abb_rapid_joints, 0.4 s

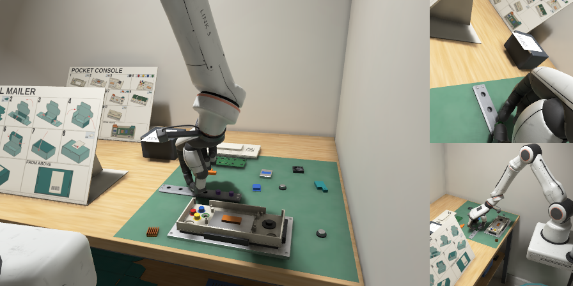R joints 24 41 114 -86 -37 53, 596 -93 817, 2 1 -100, 82 58 2, 0, tips 24 52 155, 26 80 156, 9 62 100, -14 57 89, -30 56 80. Torso joints 595. Base. Camera -42 -303 1199, 91 21 -36, 21 -98 -4
MoveAbsJ [23.6,40.6,113.8,-85.5,-37.2,53.0], vmax, fine, tool0;
g_MoveTo 0.0;
Set_thumb [24.0,52.3,154.6];
Set_index [25.9,79.9,156.4];
Set_middle [8.8,61.8,100.2];
Set_ring [-13.8,57.3,89.2];
Set_little [-30.5,56.1,80.4];
Set_torso [595.0];
Set_base [0.0,0.0,0.0];

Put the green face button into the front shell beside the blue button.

MoveAbsJ [24.6,38.0,114.7,-88.7,-39.4,55.8], vmax, fine, tool0;
Set_thumb [24.1,54.1,153.6];
Set_index [25.8,79.3,156.6];
Set_middle [8.6,61.4,100.6];
Set_ring [-13.9,57.5,89.4];
Set_little [-30.1,56.1,80.3];
